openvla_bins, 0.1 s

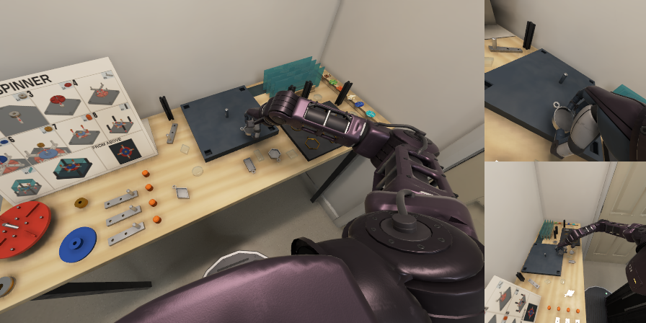R 26 -102 638, -17 57 80, -35 -80 50, 22, tips 14 15 90, 14 62 92, 5 38 53, -9 35 48, -18 35 43. Base. Camera 1391, 0 -53 -85

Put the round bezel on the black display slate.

146 123 132 128 142 149 23 128 128 128 128 128 128 128 128 128 128 128 128 128 128 128 128 128 128
